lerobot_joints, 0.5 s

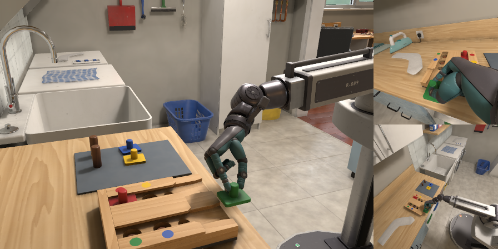R joints -10 85 28 47 -47 -1, 640 257 963, -8 72 -69, 99 12 0, 0, tips 15 33 121, 16 62 122, 7 33 70, -7 29 65, -17 31 57. Torso joints 632. Base. Camera 874 807 1339, -21 -90 -38, -97 23 0
{"j1.pos": -10.2, "j2.pos": 85.4, "j3.pos": 28.4, "j4.pos": 47.0, "j5.pos": -47.3, "j6.pos": -1.1, "grip.pos": 0, "thumb_x.pos": 15.1, "thumb_y.pos": 32.6, "thumb_z.pos": 121.4, "index_x.pos": 15.8, "index_y.pos": 61.9, "index_z.pos": 122.2, "middle_x.pos": 6.9, "middle_y.pos": 32.7, "middle_z.pos": 69.9, "ring_x.pos": -7.4, "ring_y.pos": 28.6, "ring_z.pos": 64.7, "little_x.pos": -16.5, "little_y.pos": 30.8, "little_z.pos": 56.8, "t1.pos": 631.9, "forward.pos": 0.0, "left.pos": 0.0, "turn_left.pos": 0.0}

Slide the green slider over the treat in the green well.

{"j1.pos": -12.1, "j2.pos": 84.9, "j3.pos": 29.5, "j4.pos": 46.5, "j5.pos": -45.2, "j6.pos": 0.4, "grip.pos": 1, "thumb_x.pos": 17.4, "thumb_y.pos": 46.7, "thumb_z.pos": 116.4, "index_x.pos": 17.7, "index_y.pos": 49.5, "index_z.pos": 118.8, "middle_x.pos": 6.9, "middle_y.pos": 32.8, "middle_z.pos": 69.8, "ring_x.pos": -8.4, "ring_y.pos": 28.6, "ring_z.pos": 62.7, "little_x.pos": -16.2, "little_y.pos": 30.7, "little_z.pos": 58.2, "t1.pos": 632.0, "forward.pos": -0.1, "left.pos": 0.0, "turn_left.pos": 0.0}
